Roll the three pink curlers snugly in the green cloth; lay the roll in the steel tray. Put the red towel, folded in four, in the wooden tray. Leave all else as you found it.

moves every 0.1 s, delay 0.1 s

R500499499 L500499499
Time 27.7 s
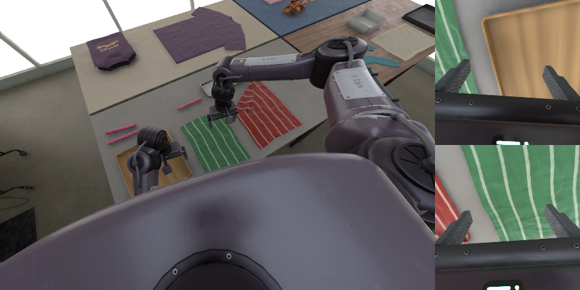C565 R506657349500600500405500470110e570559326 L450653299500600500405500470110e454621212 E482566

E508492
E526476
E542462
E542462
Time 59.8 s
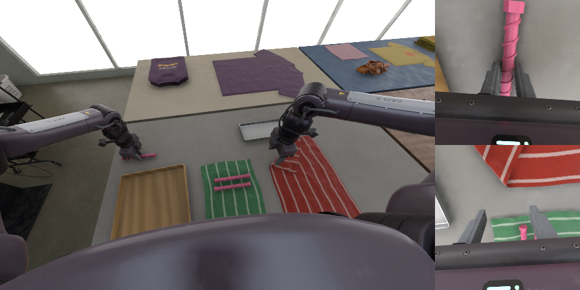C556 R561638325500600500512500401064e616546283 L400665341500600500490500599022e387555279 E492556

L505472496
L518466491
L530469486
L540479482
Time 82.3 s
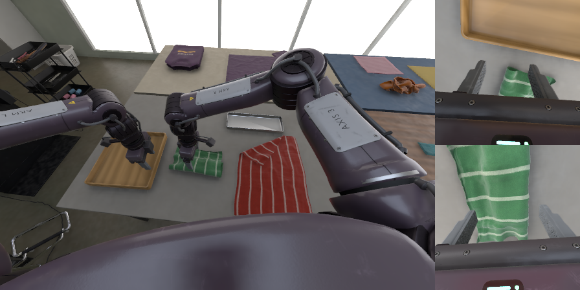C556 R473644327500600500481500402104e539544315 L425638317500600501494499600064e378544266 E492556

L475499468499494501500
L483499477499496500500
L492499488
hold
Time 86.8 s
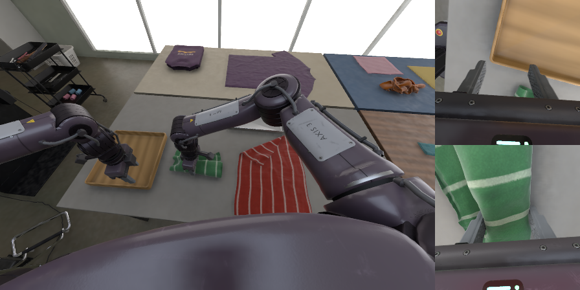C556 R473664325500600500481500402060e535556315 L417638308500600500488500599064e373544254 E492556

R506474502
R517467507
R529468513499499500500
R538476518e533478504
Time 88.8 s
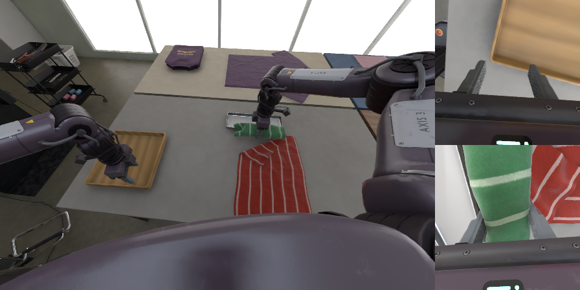C556 R553645366500600500488500401060e588542308 L416638307500600500488500599064e372544254 E492556

hold
hold
hold
hold
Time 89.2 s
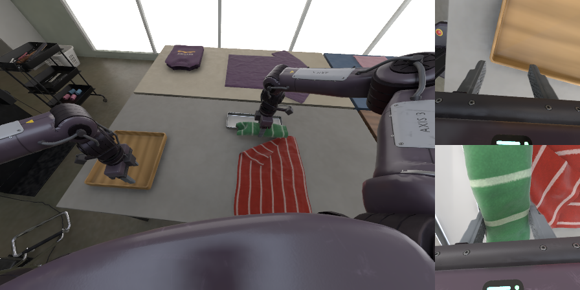C556 R554645366500600500488500401060e589542308 L416638307500600500488500599064e372544254 E492556

hold
R499499498
hold
hold
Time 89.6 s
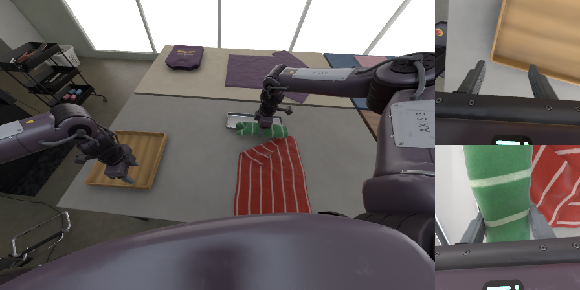C556 R554645366500600500488500401060e588542308 L416638307500600500488500599064e372544254 E492556

hold
hold
hold
hold
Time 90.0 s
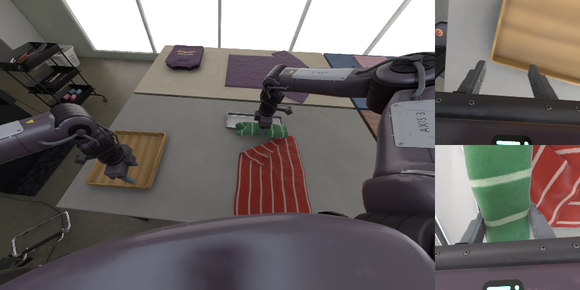C556 R554645366500600500488500401060e588542308 L416638307500600500488500599064e372544254 E492556

hold
hold
hold
hold
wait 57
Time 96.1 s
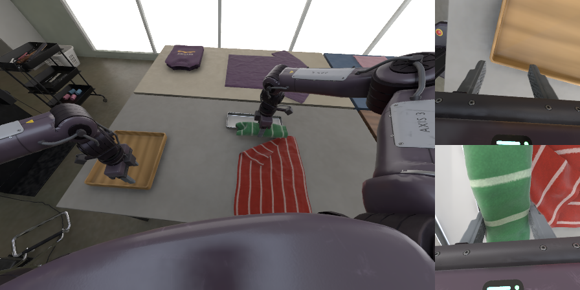C556 R554645366500600500488500401060e588542308 L416638307500600500488500599064e372544254 E492556

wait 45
R501500500
R501504507500500500500
R502508515501500500500
R503511521503500500500
R503512524505500500500
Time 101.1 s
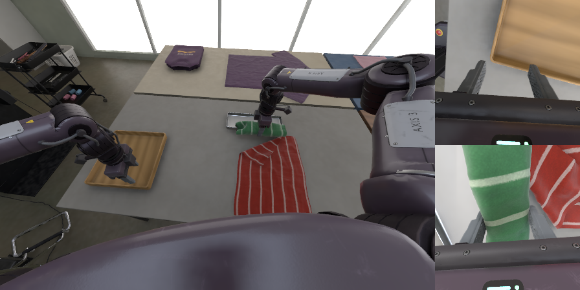C556 R554648371500600502488502401060e585545310 L416638307500600500488500599064e372544254 E492556

R503511525506500499500
R504510525506500499500e485518507
R504508526505500500500
R504506526504500500500
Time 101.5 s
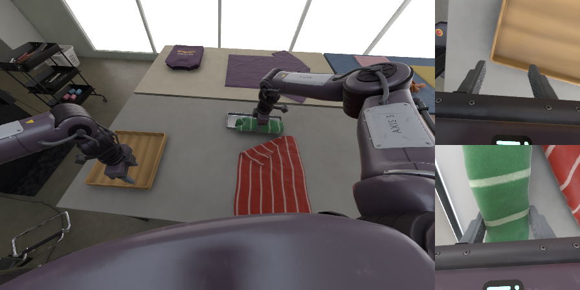C556 R556653383501599511488511401060e579551313 L416637307500600500488500599064e372544254 E492556

R503506526
R503509523
R502513517
R502515511
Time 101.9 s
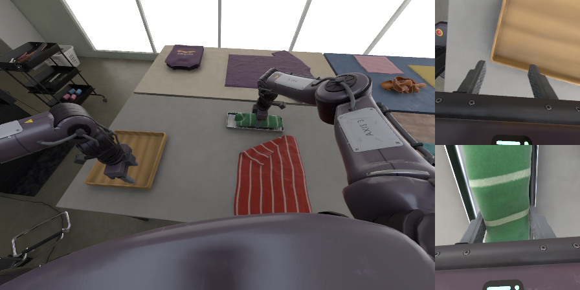C556 R557657394501599513488513402060e565560315 L416637307500600500488500599064e372544253 E492556

R502512506
R501507503501500500510
R501503499501500500509
R502502496500500500500
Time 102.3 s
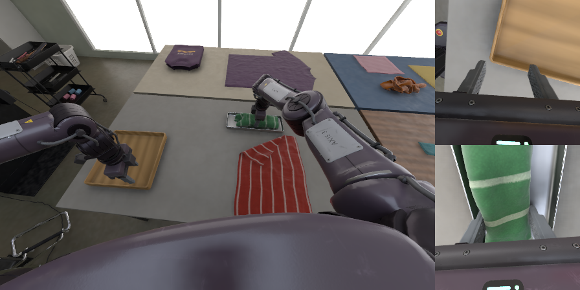C556 R558662399501599514488514402060e556568315 L416637307500600500488500599064e372544254 E492556

hold
hold
hold
R501499496
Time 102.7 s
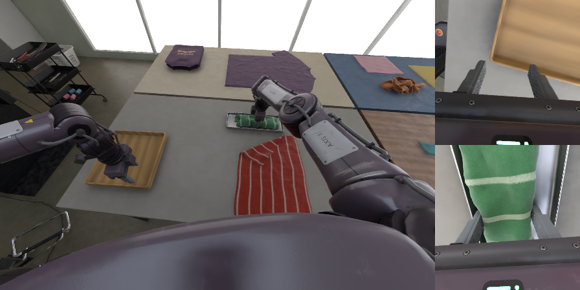C556 R558663398501599514488514402069e555568315 L416637307500600500488500599064e372544253 E492556

hold
hold
hold
hold
R502494496500500500505 L512493503500500500480
